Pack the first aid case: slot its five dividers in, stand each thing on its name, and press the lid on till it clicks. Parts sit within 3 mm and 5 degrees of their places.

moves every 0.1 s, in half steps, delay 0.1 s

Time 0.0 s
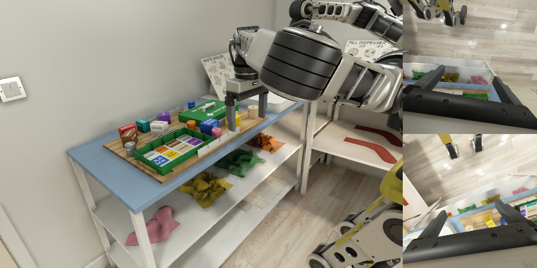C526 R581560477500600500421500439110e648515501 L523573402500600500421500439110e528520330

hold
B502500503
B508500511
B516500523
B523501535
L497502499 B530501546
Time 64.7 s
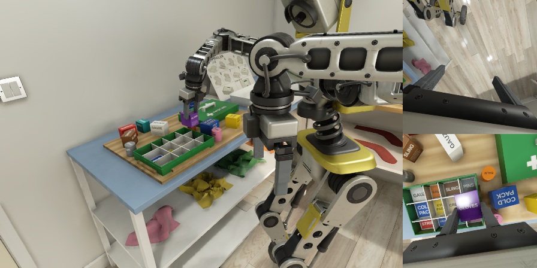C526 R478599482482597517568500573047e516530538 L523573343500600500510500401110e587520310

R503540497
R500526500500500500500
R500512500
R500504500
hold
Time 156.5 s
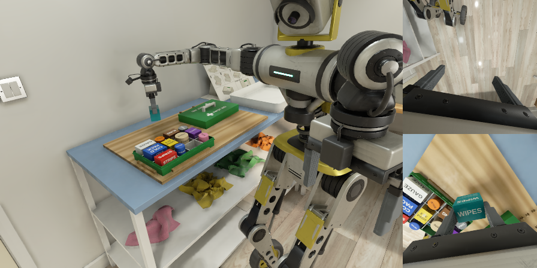C526 R440594497499600501486499599060e500543537 L545573319500600500545500410110e617518310

R593502409497564499500
R593502408497564499500
R593502408499564498500
R591504408499562498500
R588508414499560498500
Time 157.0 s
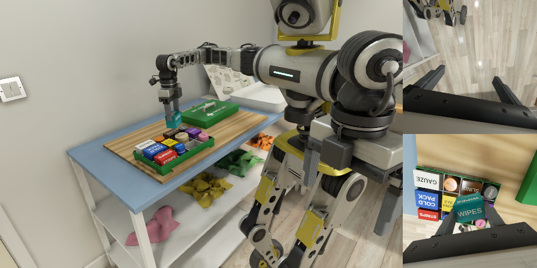C526 R464594473499600501543500590060e499543536 L545573319500600500545500410110e617518310

R577518422497554499500e461492472 Le501500502
R563532436497544499500
R537542462499526498500
R516546485
R503538497
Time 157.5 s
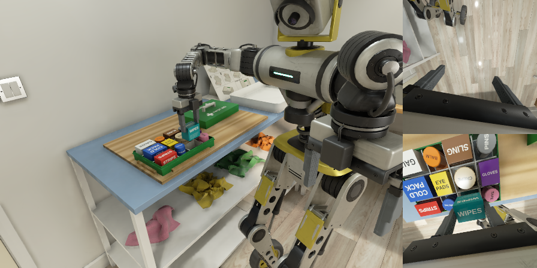C526 R477603460499600501569500572060e491543531 L545573319500600500545500410110e617518310

R500524500
R500512500
hold
hold
hold
R498506501
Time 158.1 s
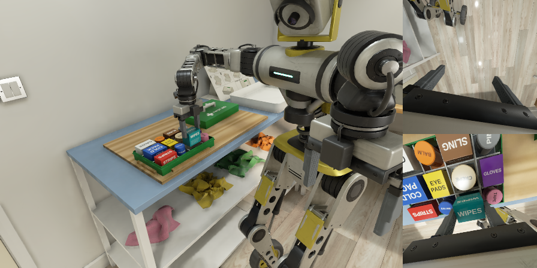C526 R477606460500600500569500573060e491544531 L545573319500600500545500410110e617518310

R498514501
R498524501
R500530500
R502534499
R502536499
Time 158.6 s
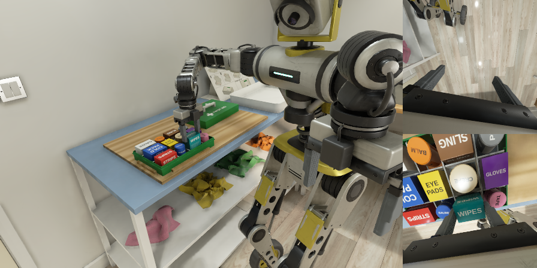C526 R477613460500600500569500573060e490545530 L545573319500600500545500410110e617518310

R500530500
R500522500
R500512500
hold
hold
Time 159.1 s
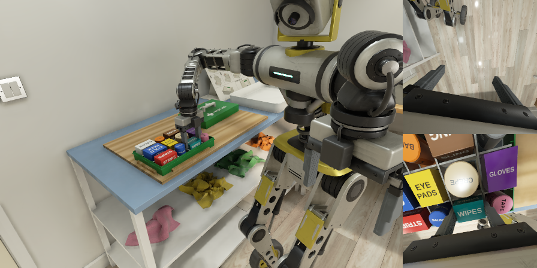C526 R477618460500600500569500573060e489546529 L545573319500600500545500410110e617518310

R500502500500500500505
hold
hold
hold
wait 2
R500478500
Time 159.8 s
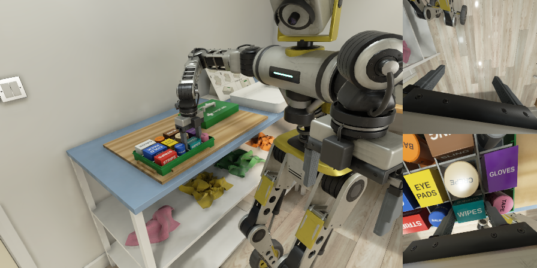C526 R477618460500600500569500573065e489546529 L545573319500600500545500410110e617518310

R501454502
R500432511500496500500
R499424524500490500495
R498430555500474500500
R500446586500460500491
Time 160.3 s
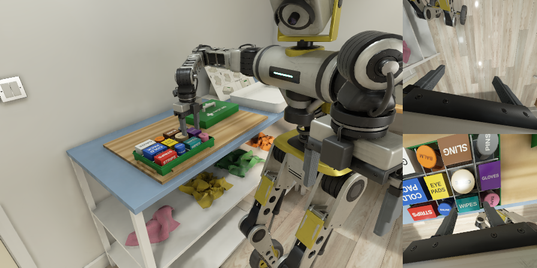C526 R477601466499600500562500579060e497544535 L545573319500600500545500410110e617518310

R502468613499450498500
R505488627499442498491e633524553
R509498632502438499500e637530543
R513500632503436501492e627526523
R518500633503436501500e623518512
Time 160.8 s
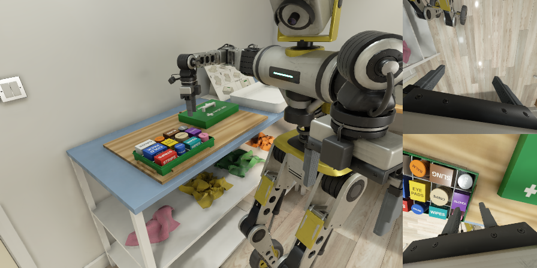C526 R479597499500600500515501599034e531549548 L545573319500600500545500410110e617518310

R524502632500436500500e617514501
R529502633500436500500e598510492
R532500631502434499500e588506489
R538500629503434501500e571504485
R541502626503436501500e562500484
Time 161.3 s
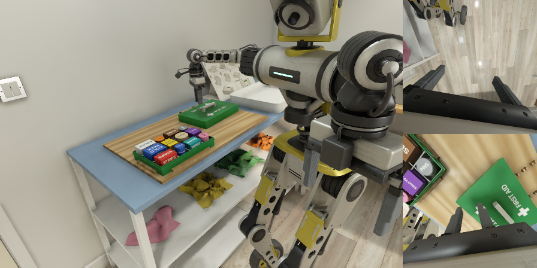C526 R487597534500600499458501591034e557552546 L545573319500600500545500410110e617518310

R542506617502440499500e552498486
R541512604502448499500e536498488
R529524574500462500500
R519534542500476500500
R507534519502488499500
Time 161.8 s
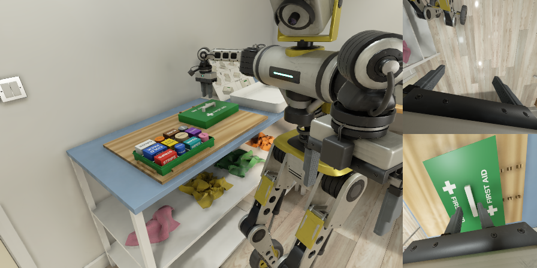C526 R496602557500600499426501567034e567552543 L545573319500600500545500410110e617518310

R502524506
R497512499
hold
hold
hold
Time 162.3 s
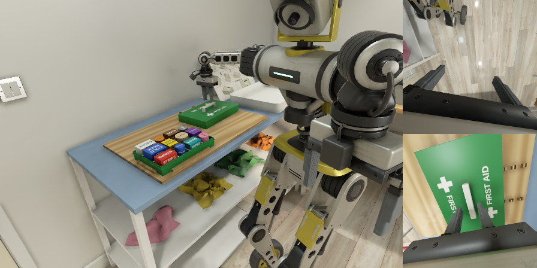C526 R496605558500600500425500566034e567553543 L545573319500600500545500410110e617518310

R498516501
R497534499
R499546498e501516497
R500548500e499524496
R501538502e501516497
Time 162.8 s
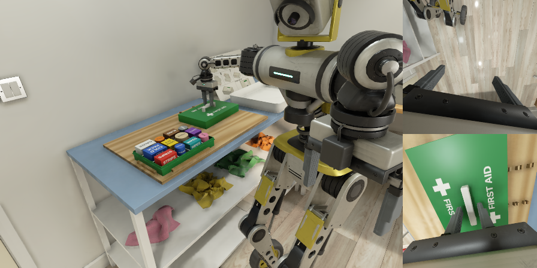C526 R496614557500600500425500566034e566556543 L545573319500600500545500410110e617518310

R500524500
R499512498
hold
R500500500
R500498500500500500466
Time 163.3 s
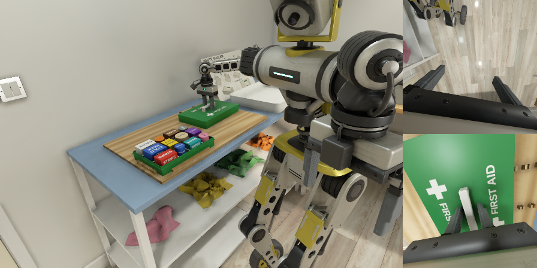C526 R496617557500600500425500566034e566557543 L545573319500600500545500410110e617518310

hold
R500500500
hold
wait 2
R500480500
R500458500
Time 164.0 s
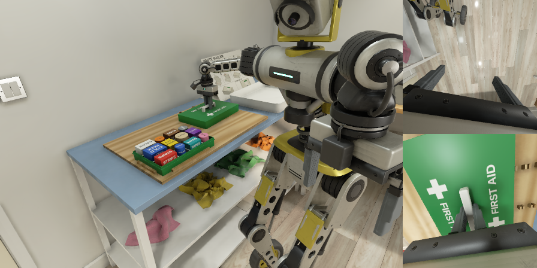C526 R496616557500600500425500566015e566556543 L545573319500600500545500410110e617518310

R500436500e501484502
R500422500e501484502
R500416500e497480503
R497418493
R486432465e492464507
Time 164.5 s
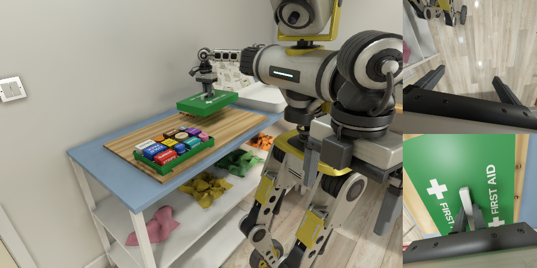C526 R496596557500600500425500566015e566551544 L545573319500600500545500410110e617518310

R473452431e480460510
R463472405500502500500
R456486393
R454496385
R454498383e422500514
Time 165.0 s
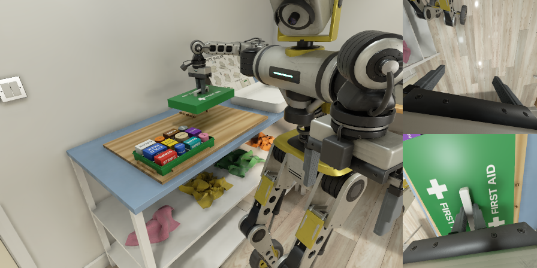C526 R486589533500600500426500567015e556544547 L545573319500600500545500410110e617518310

R451500382498502501500e411502514
R451500382e398498508
R452498384e390496498
R454498383e382496489
R454498383500502500500e373496477
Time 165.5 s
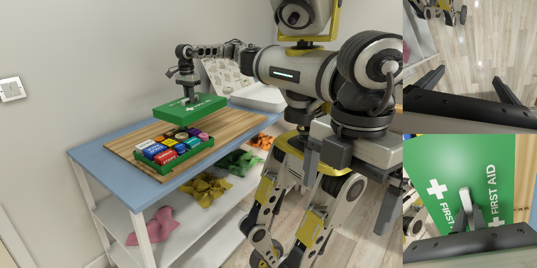C526 R473589501500600500426500568015e527543548 L545573319500600500545500410110e617518310

R454498383e369498463
R452500384
R455504387498502501500
R460512398
R466522414
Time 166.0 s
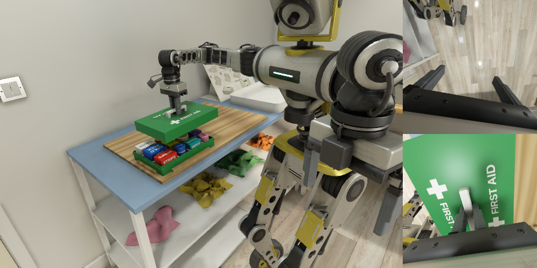C526 R461591471501600500428500569015e495543534 L545573319500600500545500410110e617518310

R477534447
R489540478
R499534496
R500522500
R500510500
